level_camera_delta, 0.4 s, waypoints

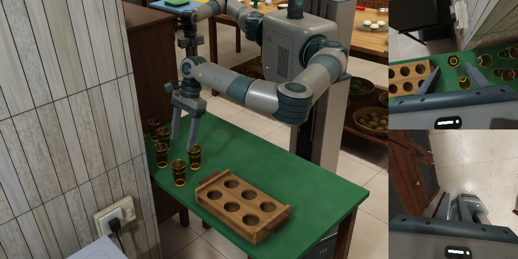R -60 781 1903, 0 100 -1, 91 0 42, 22. L -89 725 1110, -22 96 -17, -64 -2 77, 79. Base. Camera 1648, -3 52 85, 100 7 0

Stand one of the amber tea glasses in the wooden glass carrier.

R500500500 L476601482501499497500
